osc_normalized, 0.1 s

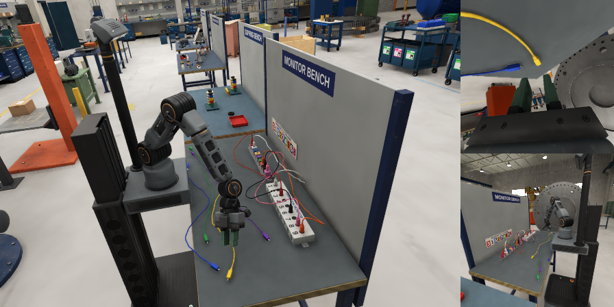R 302 -425 95, -17 -57 -81, 79 -56 23, 24. Base. Camera 234 -1137 853, 12 86 -49, 98 -18 -8

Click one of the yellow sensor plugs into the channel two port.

[-0.010, -0.036, -0.050, -0.013, 0.115, 0.040, 0.50, 0.000, 0.000, 0.000]
